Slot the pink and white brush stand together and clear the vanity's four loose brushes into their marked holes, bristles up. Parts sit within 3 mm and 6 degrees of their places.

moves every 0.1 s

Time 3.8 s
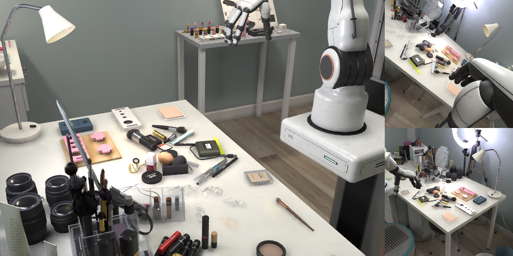C525 R554586636500600500412500452136t521485675i530648677m506649678r482650673l460647646e601496559

R500499499
Ri499500500m500498500
Ri497500500m500473498r500485502l500497502
Ri494500500m501437479r501441491l502469509
Ri493500499m502425446r502418458l509424494
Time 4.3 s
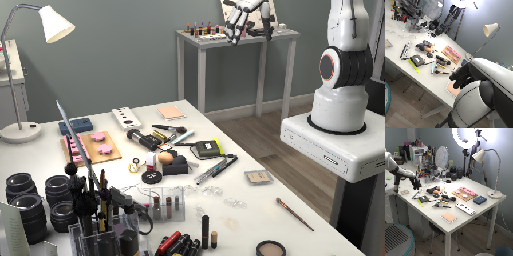C525 R554586636500600500412500452125t521485675i526649677m506613672r482622673l461636651e601496559

Rm503449441r503434425l510416453
Rm502481460r502473443l505453435
Rm501496486r501495474l502490452
Rm500499491r501500496l500501485
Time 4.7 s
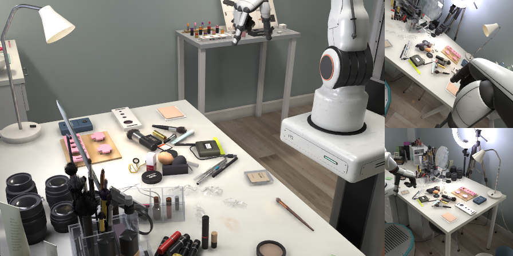C525 R554586636500600500412500452097t521484675i522643678m509562612r485557601l469555591e601496559

Rr501500497l501500497
Rr500500497l501500497 B500496500
Rr500500497l501500497 B500487500
Rr500500497l500500498 B500474500
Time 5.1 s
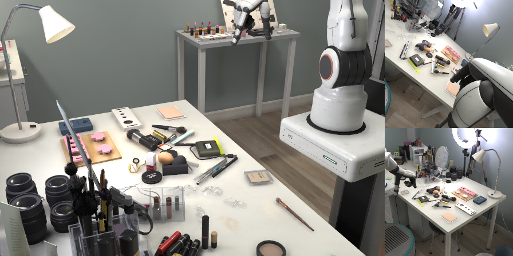C525 R554586636500600500412500452097t521484675i522643678m509562606r486556598l470555586e600496560

Rr500500497l500500499 B501462500
B501452500
Rr500501499 B501445500
R499500500r500501499 B501439500
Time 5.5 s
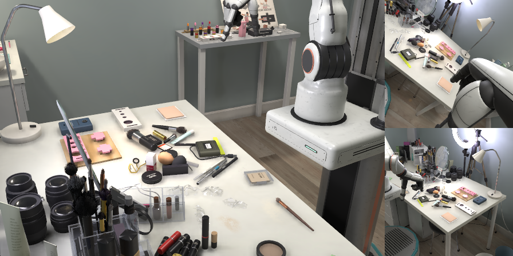C525 R543586654500600500412500452097t521484675i522643678m509562606r486557594l470555585e590496578

B501437500
B501437500
B501440500
B501447500
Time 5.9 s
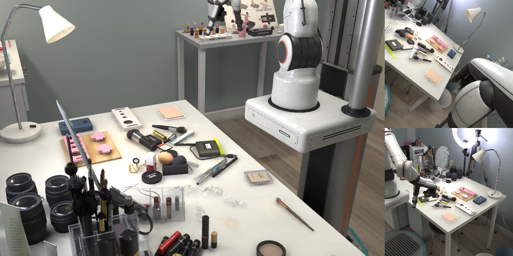C525 R530586679500600500412500452097t521484675i522643678m509562606r486557594l470555585e577496601

B500456500
B500466500
B500478500
B500490500
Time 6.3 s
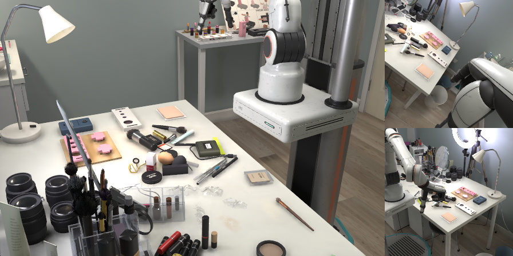C525 R522586692500600499412500452097t521484675i522643678m509562606r486557594l470555585e569496615

hold
hold
hold
hold
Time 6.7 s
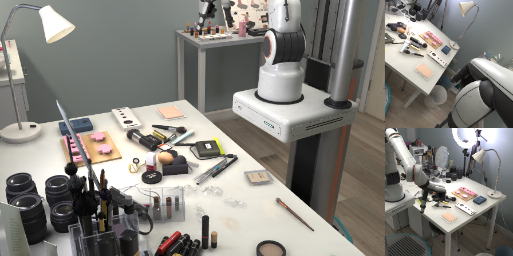C525 R522586692500600500412500452097t521484675i522643678m509562606r486557594l470555585e569496615

hold
hold
hold
R494495495501501496500t500505501i500497500
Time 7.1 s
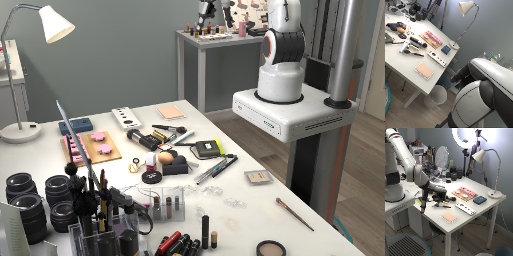C525 R522586692501600500412501452096t521485675i522643678m509562606r486557594l470555585e569496615

R487492491501502491500t500510501i500491500
R477499485502503484500t500514501i500492499
R469509480505505479500t500513500i500494498
R460515477508507478500t500512500i500492499
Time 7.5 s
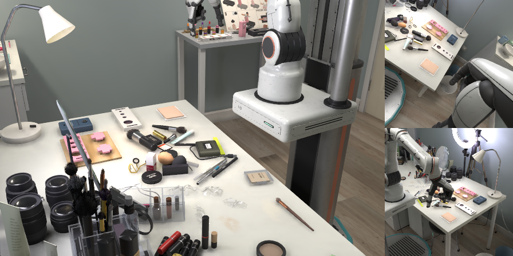C525 R512587686527596503413526458073t522502677i522631678m509562606r486557594l470555585e565495612

R455518476511509479500t500512500i500488500
R453522476512510481500t500512500i500486500
R452523476513510484500t500511500i500487500
R452525476513509486500t500510500i500495500
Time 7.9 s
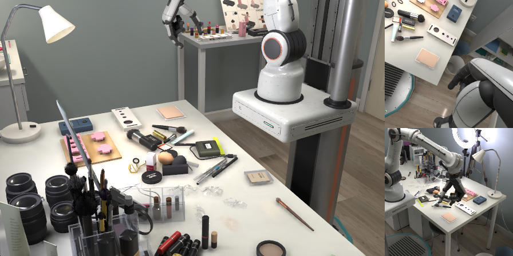C525 R494596677555583512420556478050t522516677i522614678m509562606r486557594l470555585e555496610

R454526476513509488500t500503500i500496500
R456529476514510488500t500503500
R458532475514511488500t500501500i500497500
R460534475515511489500t500511499i500489499m500500497r500500497l500501497
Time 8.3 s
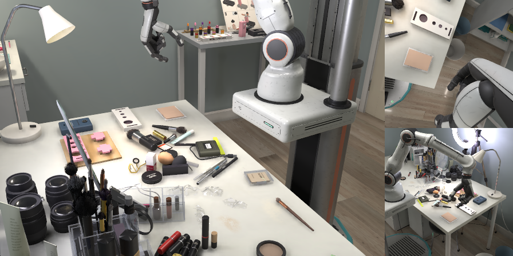C525 R476608667573567517432573504044t522521677i522610678m509562606r486557594l470555585e537503612

R462535475518510489500t500502500i500498500m500500499r499500500l500500499
R465535476520509489500i500504500m500500501r500500501l500500501
R468533475522509489500
R470529475523508491500
